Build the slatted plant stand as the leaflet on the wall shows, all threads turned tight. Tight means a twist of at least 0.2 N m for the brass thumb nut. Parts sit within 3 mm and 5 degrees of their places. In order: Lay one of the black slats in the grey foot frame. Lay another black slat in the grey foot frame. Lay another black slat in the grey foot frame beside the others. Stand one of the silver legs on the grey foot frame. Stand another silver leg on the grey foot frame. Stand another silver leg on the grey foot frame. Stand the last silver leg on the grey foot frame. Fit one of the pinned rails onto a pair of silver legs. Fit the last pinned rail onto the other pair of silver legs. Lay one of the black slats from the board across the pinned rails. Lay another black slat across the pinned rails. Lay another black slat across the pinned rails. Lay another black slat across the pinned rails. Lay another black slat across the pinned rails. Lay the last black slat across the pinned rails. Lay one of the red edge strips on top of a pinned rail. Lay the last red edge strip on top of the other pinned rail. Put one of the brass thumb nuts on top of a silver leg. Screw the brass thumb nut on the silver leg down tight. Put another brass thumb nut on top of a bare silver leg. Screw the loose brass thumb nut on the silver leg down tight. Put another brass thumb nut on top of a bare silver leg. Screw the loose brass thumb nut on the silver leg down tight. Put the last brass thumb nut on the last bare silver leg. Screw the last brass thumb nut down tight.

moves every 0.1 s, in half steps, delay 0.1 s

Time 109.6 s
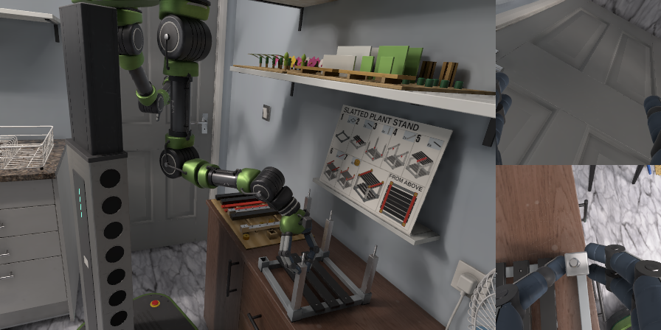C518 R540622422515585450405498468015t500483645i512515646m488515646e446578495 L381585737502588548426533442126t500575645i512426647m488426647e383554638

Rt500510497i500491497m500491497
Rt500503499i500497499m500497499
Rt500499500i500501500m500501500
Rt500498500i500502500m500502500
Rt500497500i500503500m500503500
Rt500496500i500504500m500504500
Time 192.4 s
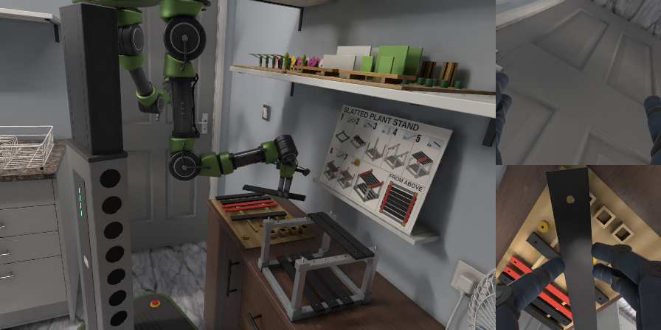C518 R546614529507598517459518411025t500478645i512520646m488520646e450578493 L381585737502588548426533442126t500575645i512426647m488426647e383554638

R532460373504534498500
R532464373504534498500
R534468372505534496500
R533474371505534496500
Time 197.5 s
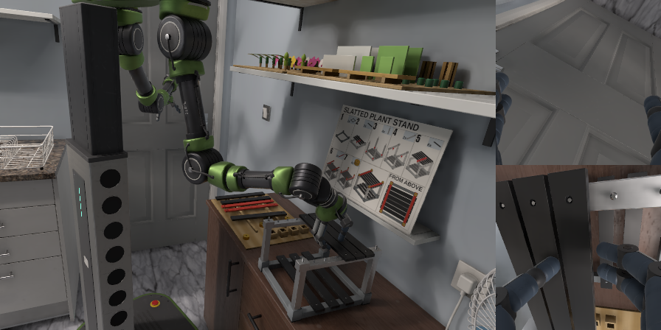C518 R567613446524596513409527468036t500473645i512526647m488526646e467576481 L381585737502588548426533442126t500575645i512426647m488426647e383554638

R492464521498492501500
R483466545499482503500
R472470579497470503500
R465470606495460504500
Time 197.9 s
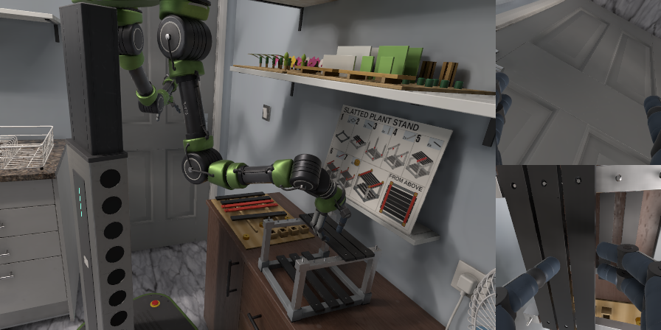C518 R566608451523596514411526462036t500473645i512526647m488526646e466576482 L381585737502588548426533442126t500575645i512426647m488426647e383554638

R459472622495454504500
R460478628495452504500
R460486630495452504500
R461496632494452505500
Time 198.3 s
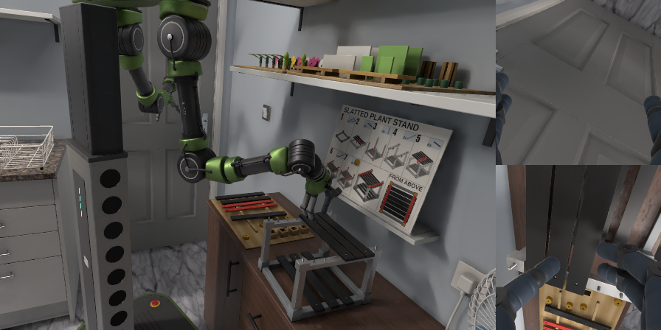C518 R559604472516597515424522440036t500473645i512526647m488526646e462577487 L381585737502588548426533442126t500575645i512426647m488426647e383554638

R463510631494452505500
R465522630495454504500
R468536627495454504500
R470546626495454504500
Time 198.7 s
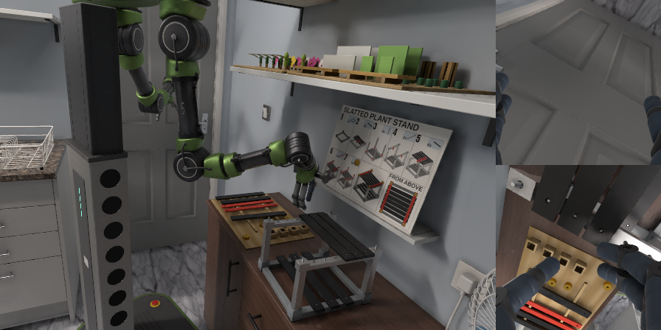C518 R553606495510598514443517420036t500473645i512526647m488526646e458578491 L381585737502588548426533442126t500575645i512426647m488426647e383554638

R472558621495454502500
R473564618495454502500
R471570614494454501500
R470572613492454501500
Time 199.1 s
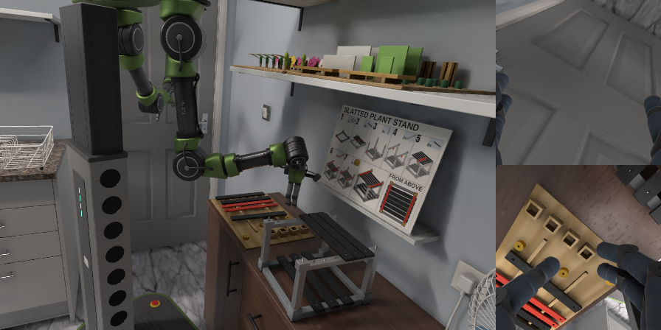C518 R548615516504599512467513407036t500473645i512526647m488526646e455578493 L381585737502588548426533442126t500575645i512426647m488426647e383554638

R468574613492454501500
R467574612494454501500
R467574612494454501500
R467574610494454501500
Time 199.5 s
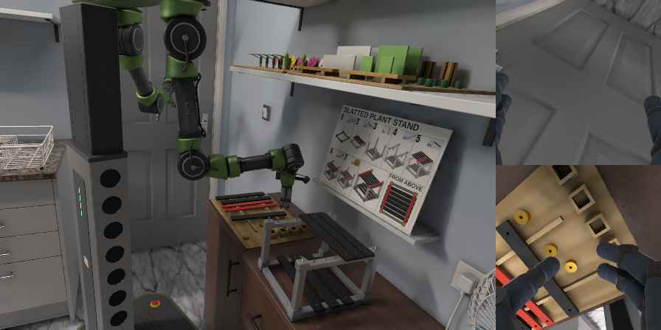C518 R543628536500600507493507400036t500473645i512526647m488526646e457578495 L381585737502588548426533442126t500575645i512426647m488426647e383554638

R467574610493454499500
R466572608493454499500
R469566596495458498500
R474556578495466498500
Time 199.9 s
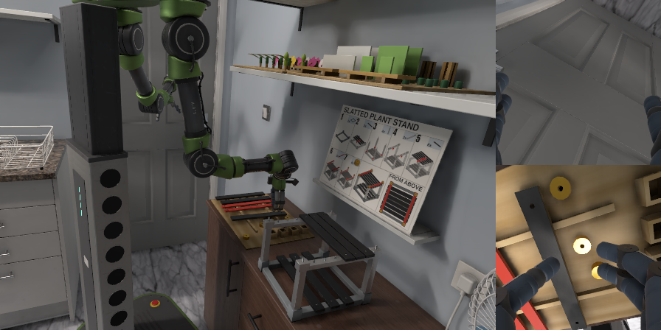C518 R537641555499600502521502402036t500473645i512526647m488526646e462577499 L381585737502588548426533442126t500575645i512426647m488426647e383554638

R483542550497478499500
R491528524
hold
hold
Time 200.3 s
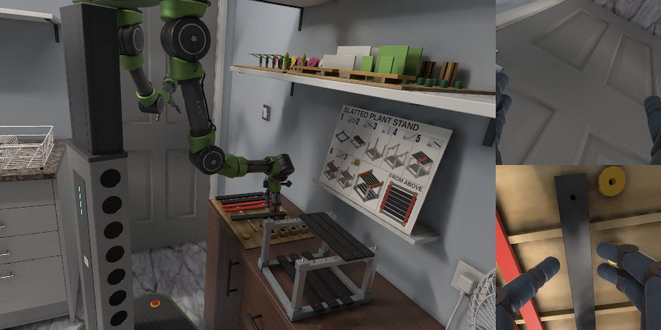C518 R535649564500600499533499406036t500473645i512526647m488526646e467576504 L381585737502588548426533442126t500575645i512426647m488426647e383554638

hold
hold
R499500498
R499502498
R499512498
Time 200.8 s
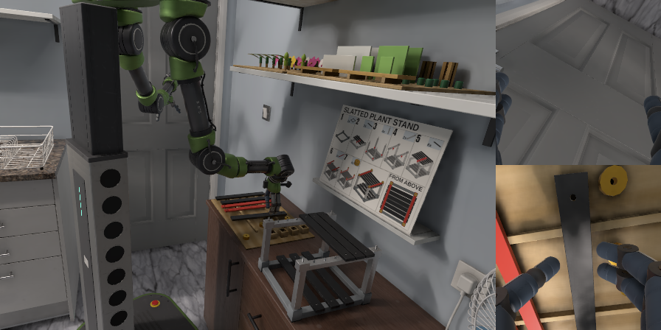C518 R534649564500600500533500406036t500473645i512526647m488526646e467576504 L381585737502588548426533442126t500575645i512426647m488426647e383554638

R499522498
R499528498
R499528498
R501518497
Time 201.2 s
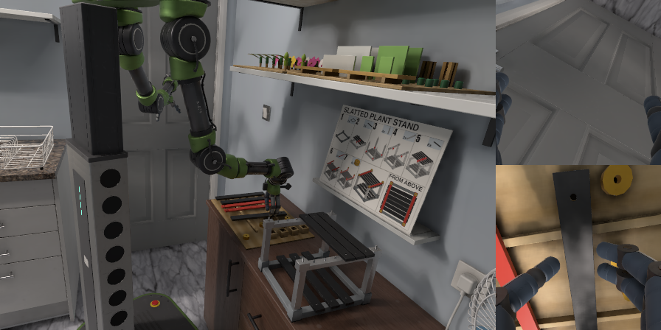C518 R534652564500600500533500406036t500473645i512526647m488526646e468576504 L381585737502588548426533442126t500575645i512426647m488426647e383554638

hold
hold
hold
Rt500504500i500495500m500495500
hold
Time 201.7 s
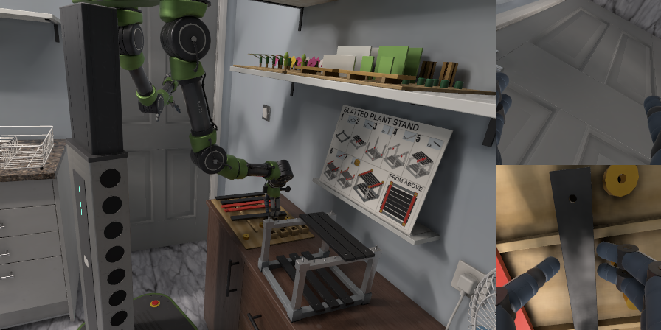C518 R534654564500600500533500406036t500473645i512526647m488526646e468576505 L381585737502588548426533442126t500575645i512426647m488426647e383554638

Ri500495500
Rt500504500i500495500m500495500
Rt500499500i500495500m500495500
Rt500502499i500498499m500498499
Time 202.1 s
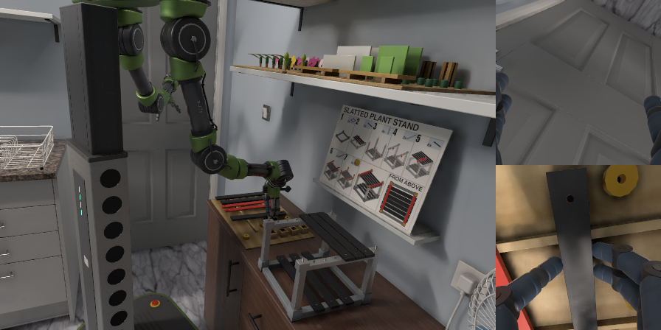C518 R534654564500600500533500406027t500477645i512521647m488521647e468576505 L381585737502588548426533442126t500575645i512426647m488426647e383554638

Rt500508498i500495498m500495498
R499500498t500514495i500492497m500493497
Rt500514495i500491497m500491497
Rt500513496i500490497m500490497
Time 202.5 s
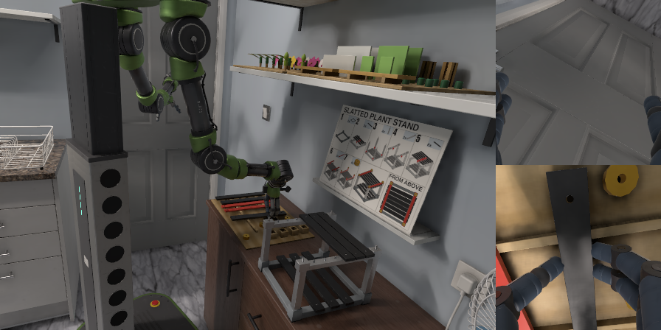C518 R534655564500600500533500406025t500478644i512520646m488520646e468576505 L381585737502588548426533442126t500575645i512426647m488426647e383554638

Ri500489497
hold
hold
R501482497
R500464496
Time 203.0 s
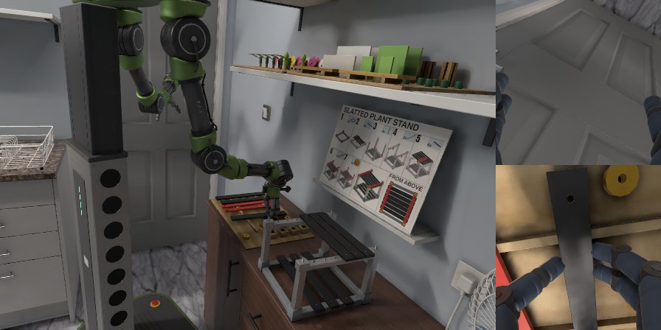C518 R534655564500600500533500406025t500478644i512520647m488520646e468576505 L381585737502588548426533442126t500575645i512426647m488426647e383554638

R505452482502506499500
R508450465504514500500
R517442437507524501500
R525432416507534501500
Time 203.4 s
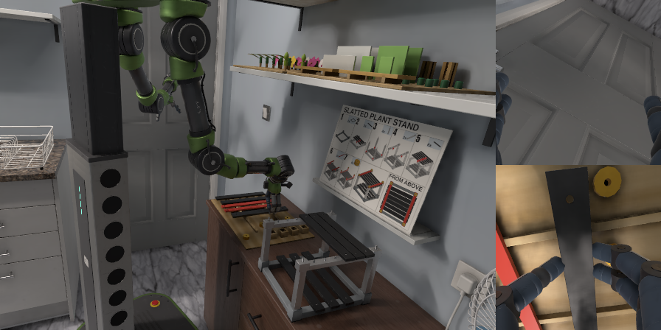C518 R535648562500600501530501405025t500478644i512520647m488520646e466576503 L381585737502588548426533442126t500575645i512426647m488426647e383554638

R530424401509540500500
R530420396509542500500
R529420395509542500500
R527422395509542500500
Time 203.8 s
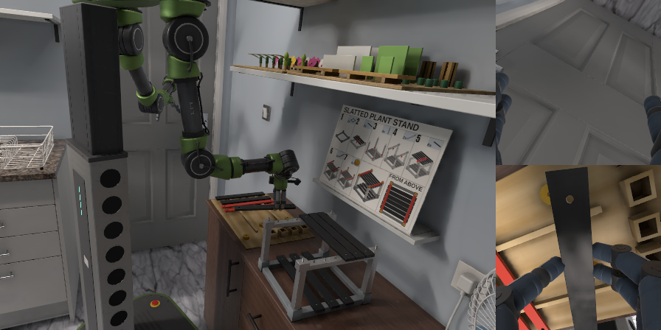C518 R540636547501600506509506401025t500478644i512520647m488520646e459578497 L381585737502588548426533442126t500575645i512426647m488426647e383554638

R524422394508542499500
R524422394510542498500
R523424391507542497500
R522428389507542497500
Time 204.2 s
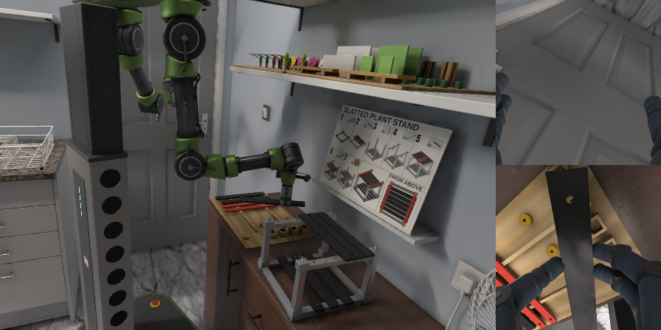C518 R544622529504599512484512402025t500478644i512520647m488520646e454578494 L381585737502588548426533442126t500575645i512426647m488426647e383554638

R520434385507544497500
R519442382508544499500
R519452377508544499500
R522460374507542497500
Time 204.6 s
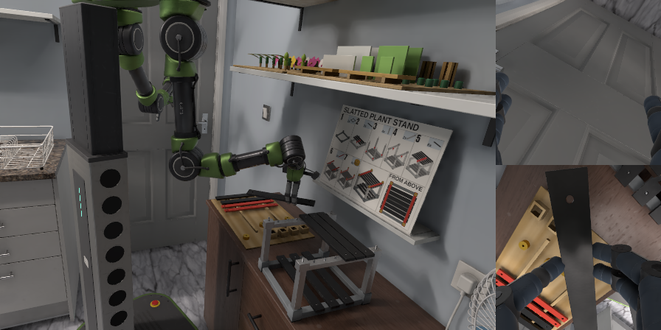C518 R549609507510598516457518412025t500478644i512520647m488520646e453578493 L381585737502588548426533442126t500575645i512426647m488426647e383554638

R523470371507542497500
R522480369505544498500
R522490369506544499500
R521498367506544499500
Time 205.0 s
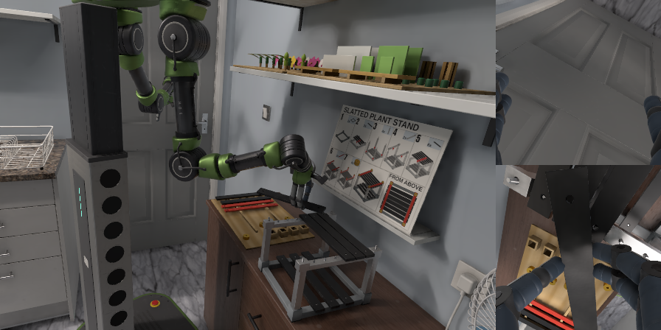C518 R552605488515597517439523424025t500478644i512520647m488520646e454578491 L381585737502588548426533442126t500575645i512426647m488426647e383554638

R521504367506544499500
R521508367505546498500
R520512370505546498500
R520514375505544498500
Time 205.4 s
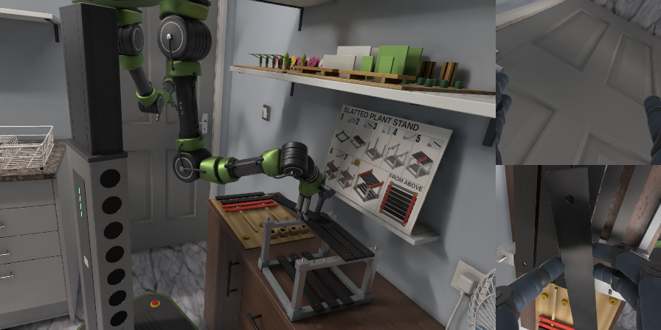C518 R556605466520597517421526444025t500478644i512520647m488520646e459578488 L381585737502588548426533442126t500575645i512426647m488426647e383554638

R516516391505538498500
R514516415503530497500
R507516448501518497500
R504514474
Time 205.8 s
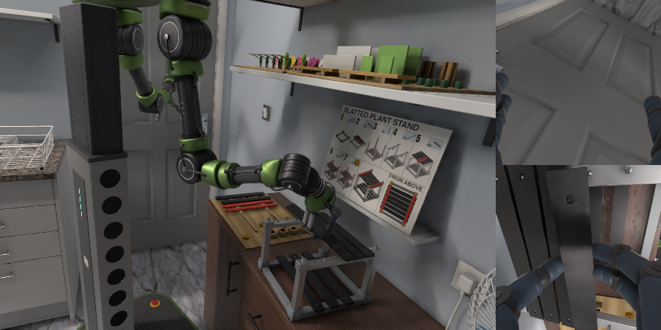C518 R559608447525596515411529465025t500478644i512520647m488520646e462577483 L381585737502588548426533442126t500575645i512426647m488426647e383554638

R499510492
hold
hold
hold
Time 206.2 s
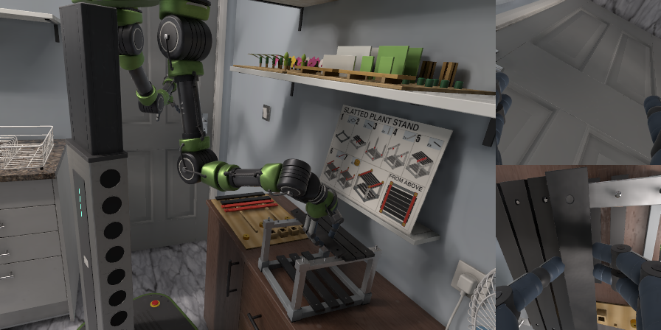C518 R560610443526596514410529468025t500478644i512520647m488520646e463577482 L381585737502588548426533442126t500575645i512426647m488426647e383554638

hold
R499506498498502505500
R497514499495504509500
hold
R497508499
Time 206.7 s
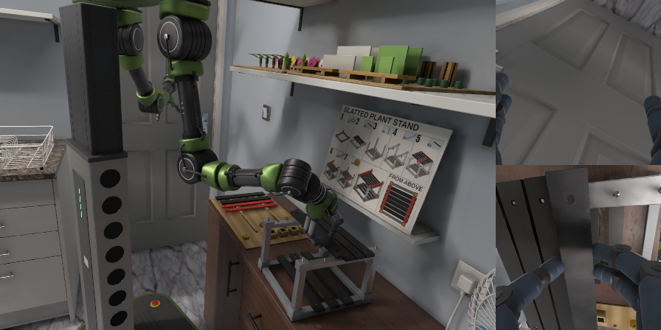C518 R560611443524596513409527468025t500478644i512520647m488520646e463577482 L381585737502588548426533442126t500575645i512426647m488426647e383554638

R497508499
R497514499
R499512498
hold
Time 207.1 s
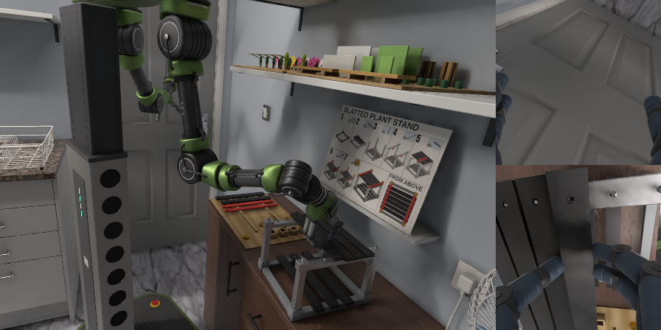C518 R559613444523597511408525469025t500478644i512520647m488520646e463577483 L381585737502588548426533442126t500575645i512426647m488426647e383554638

R499502498
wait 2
Rt500506498i500494498m500494498
Rt500501500i500499500m500499500
Rt500498500i500502500m500502500
Rt500497500i500503500m500503500
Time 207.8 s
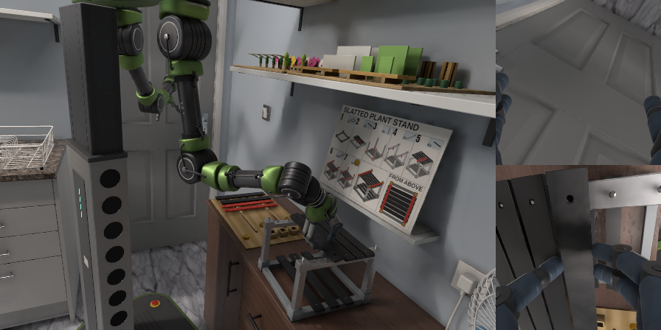C518 R559613443523597511408525469027t500477645i512521647m488521647e462577483 L381585737502588548426533442126t500575645i512426647m488426647e383554638

Rt500497500i500503500m500503500
hold
Rt500498500
hold
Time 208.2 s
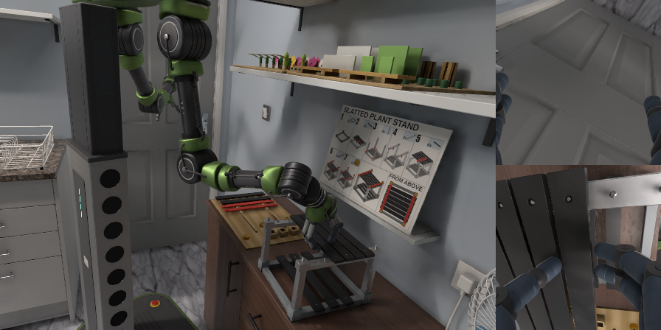C518 R559614444523597511408525469033t500474644i512524647m488524647e462577483 L381585737502588548426533442126t500575645i512426647m488426647e383554638

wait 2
R499484498
R498470501500498500500
R494464516499494503500t500501501i500502500m500501500
R487468539499488503500t500500501
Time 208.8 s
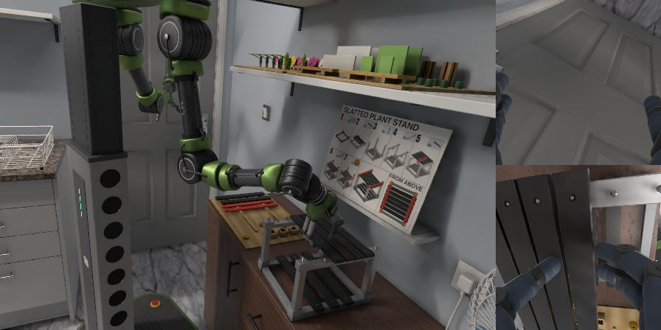C518 R559611444522597511409525468034t500474644i512524647m488524647e463577483 L381585737502588548426533442126t500575645i512426647m488426647e383554638

R476472573499480503500
R469474600499472503500t500499500m500501500
R464476618497468503500
R462482625498466505500
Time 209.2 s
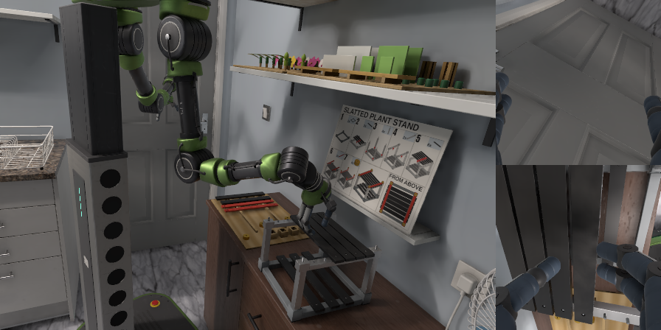C518 R555606459519597513414522455035t500473645i512526647m488526647e458578487 L381585737502588548426533442126t500575645i512426647m488426647e383554638

R463488627498464505500
R466496628498464505500
R468506627497464503500
R471514625497464503500
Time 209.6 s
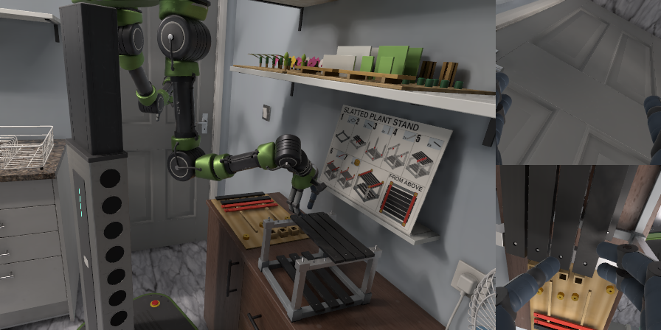C518 R549604479514598514423519439036t500473645i512526647m488526647e453578491 L381585737502588548426533442126t500575645i512426647m488426647e383554638

R471524625499464503500
R476530625499466503500
R475536624497466503500
R477540623497466503500
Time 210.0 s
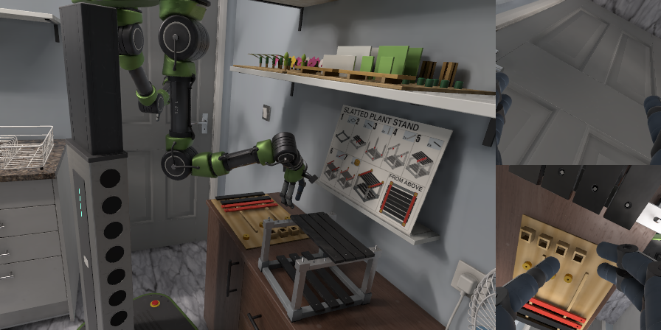C518 R545608501509599514437516424036t500473645i512526647m488526647e447578494 L381585737502588548426533442126t500575645i512426647m488426647e383554638

R476544621497466503500
R479546622498466501500
R478548620498466501500
R478548620498468501500
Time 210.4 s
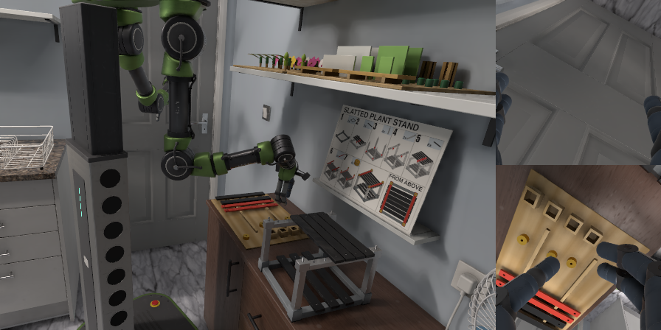C518 R541616522505599512453513412036t500473645i512526647m488526647e445578493 L381585737502588548426533442126t500575645i512426647m488426647e383554638

R478548620496468502500
R475548619496466502500
R473546620496466500500
R472546621497466499500
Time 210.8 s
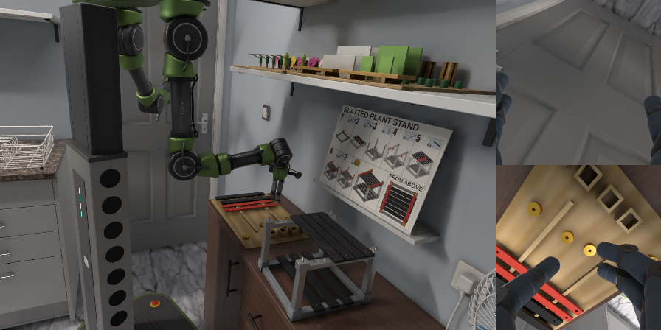C518 R536625546501600509474509404036t500473645i512526647m488526647e450578494 L381585737502588548426533442126t500575645i512426647m488426647e383554638

R470544622497466499500
R469542620498466501500
R466540619497466499500
R462540619497466499500
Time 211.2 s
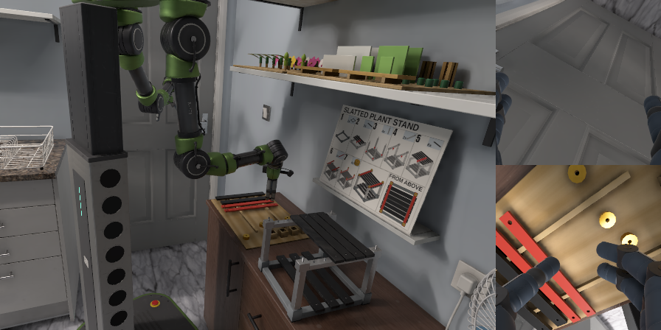C518 R532632565500600507492507401036t500473645i512526647m488526647e456578497 L381585737502588548426533442126t500575645i512426647m488426647e383554638

R460538619496466500500
R458536620496466500500
R455532619497466499500
R453532618497466499500
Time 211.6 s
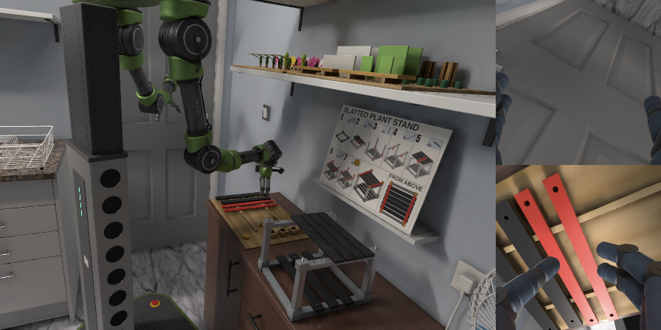C518 R525639586499600503512503401036t500473645i512526647m488526647e463576506 L381585737502588548426533442126t500575645i512426647m488426647e383554638

R450532617497466499500
R452530612497468499500
R456526597497472499500
R465522578499478498500
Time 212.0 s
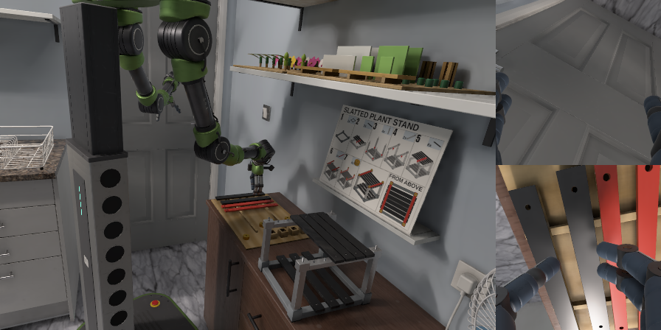C518 R517645606499600501531501405036t500473645i512526647m488526647e470572520 L381585737502588548426533442126t500575645i512426647m488426647e383554638

R478518548500486500500
R489514520502492499500
R497508503
R498504496
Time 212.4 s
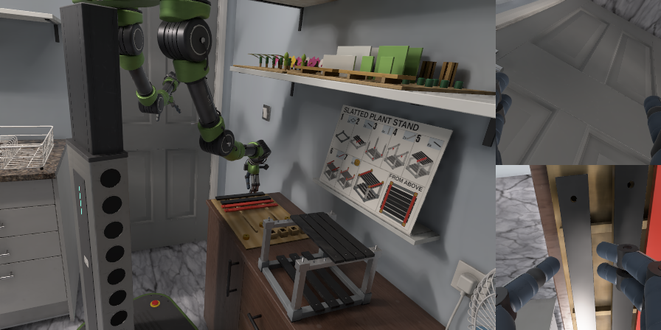C518 R513649614500600500540500408036t500473645i512526647m488526647e473568529 L381585737502588548426533442126t500575645i512426647m488426647e383554638

hold
hold
hold
R499510498
R499522498
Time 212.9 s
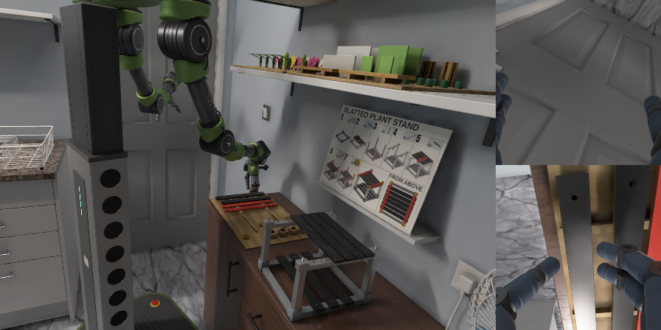C518 R513649614500600500540500408036t500473645i512526647m488526647e473568529 L381585737502588548426533442126t500575645i512426647m488426647e383554638

R499530498
R501528497
R501518497
hold
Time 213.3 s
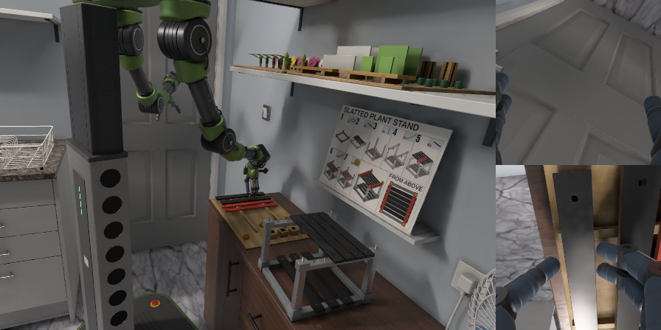C518 R513654614500600500540500408036t500473645i512526647m488526647e475566531 L381585737502588548426533442126t500575645i512426647m488426647e383554638

hold
R498498496
Rt500504500i500495500m500495500
Ri500494500
Rt500504500m500495500
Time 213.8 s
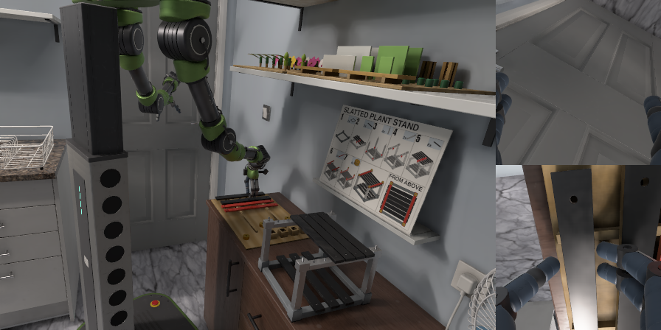C518 R513654614500600500539500408035t500474645i512525647m488525647e475566531 L381585737502588548426533442126t500575645i512426647m488426647e383554638

Rt500504501i500494500m500495500
Rt500499500i500499500m500494500
Rt500504499i500496499m500496499
Rt500510496i500492497m500493497
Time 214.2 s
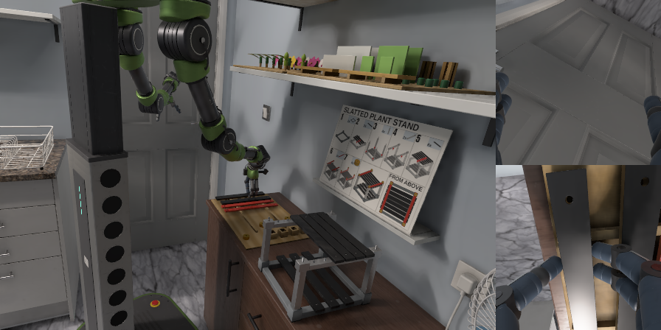C518 R513654614500600500540500408028t500476646i512521647m488520647e475566531 L381585737502588548426533442126t500575645i512426647m488426647e383554638

Rt500516494i500489496m500491496
hold
Rm500490496
Rt500513496i500489496
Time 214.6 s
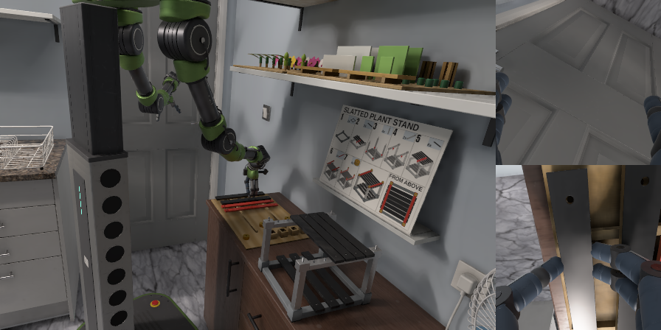C518 R513655614500600500539500408025t500478644i512520647m488520647e475566531 L381585737502588548426533442126t500575645i512426647m488426647e383554638

Rm500489496
hold
hold
R499480498
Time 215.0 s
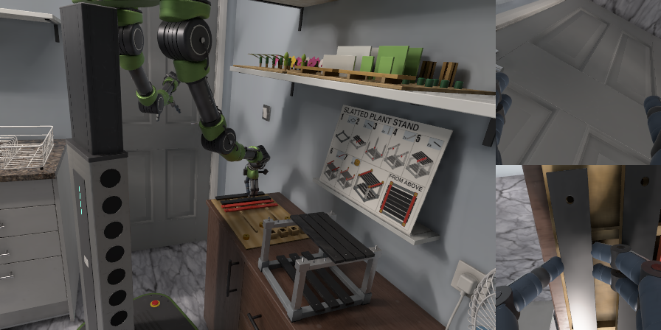C518 R513654614500600500540500408025t500478644i512520646m488520646e475566531 L381585737502588548426533442126t500575645i512426647m488426647e383554638

R500464496500502500500
R507454486500504500500
R515454469501510502500
R531450442503518503500
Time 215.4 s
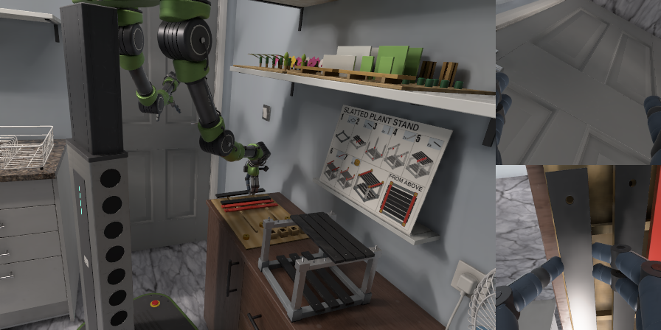C518 R514649613500600500538500408025t500478645i512520646m488520646e473568529 L381585737502588548426533442126t500575645i512426647m488426647e383554638

R544442414505526502500
R551438395505532502500
R552438388505534502500
R551440385505534502500
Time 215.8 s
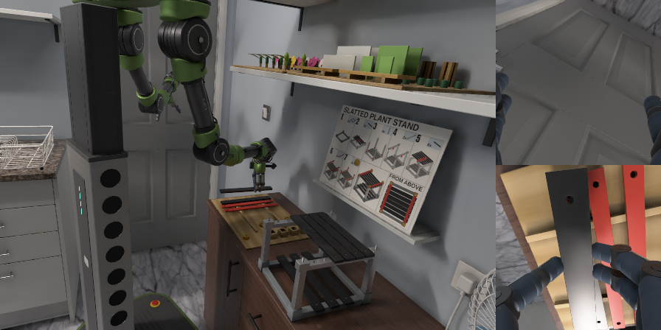C518 R522638597499600504521504402025t500478645i512520646m488520646e468574514 L381585737502588548426533442126t500575645i512426647m488426647e383554638

R549444381505534502500
R546446378505534502500
R543450377505534502500
R538452375506534499500
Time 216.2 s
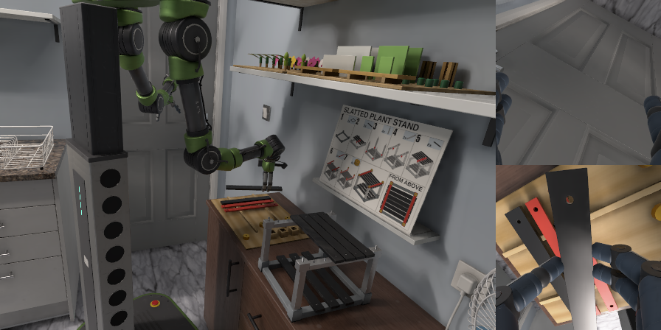C518 R529630580499600508503508400025t500478645i512520646m488520646e463576505 L381585737502588548426533442126t500575645i512426647m488426647e383554638

R534456372506534499500
R531458371506534499500
R529460370504532500500
R526460369504532500500
